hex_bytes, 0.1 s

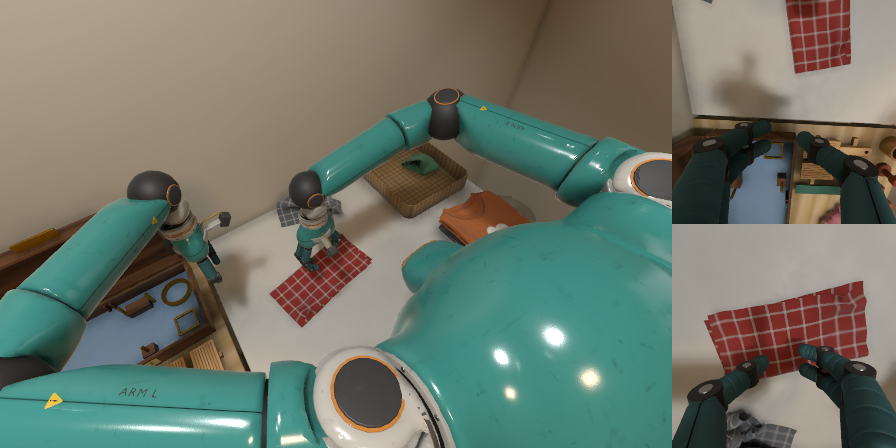R -86 663 410, 0 100 -2, -82 -2 -57, 32, tips 0 -25 146, 12 24 147, -12 24 146. L -304 571 334, 0 100 0, 54 0 -84, 27, tips 0 23 145, 12 -22 146, -12 -22 147. Base. Camera 1545, -6 79 61, 100 8 0

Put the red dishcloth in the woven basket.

7FD81D8098098117C4BE4800800800800800800800800800800800800800800800C81800800800800800800800800800800800800
